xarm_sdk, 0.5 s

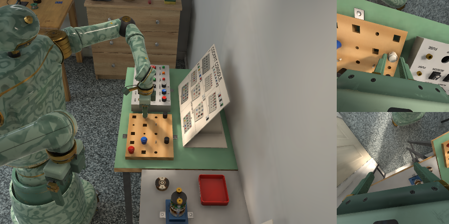R 424 -308 260, 0 0 -100, 0 100 0, 110. L 449 255 35, -1 2 -100, -28 96 2, 33. Base. Camera 763 -707 969, -15 72 -68, 96 26 5
right.set_servo_cartesian([424.3, -308.0, 259.6, -180.0, 0.0, 180.0])
right.set_gripper_position(850)
left.set_servo_cartesian([448.8, 254.9, 34.8, 179.0, -0.1, -163.6])
left.set_gripper_position(255)
base.move(0.0, 0.0, 0.0)

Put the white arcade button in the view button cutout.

right.set_servo_cartesian([424.4, -308.1, 259.4, -180.0, 0.0, 180.0])
left.set_servo_cartesian([449.7, 254.8, 34.8, 179.1, -0.1, -163.7])
left.set_gripper_position(0)
